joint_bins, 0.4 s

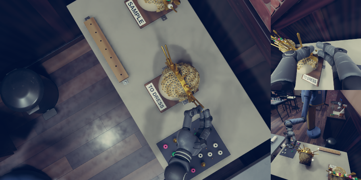R joints 6 24 65 93 -52 -40 149, 605 -992 241, 80 -44 -40, -59 -63 -50, 7, tips 0 -16 176, 15 9 176, -15 17 178. Torso joints 786. Base. Camera 574 -758 1520, 9 1 -100, -2 -100 -1

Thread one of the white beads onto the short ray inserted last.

131 121 119 125 144 129 115 0 128 128 128 128 130 129 128 129 128 128 128 128 128
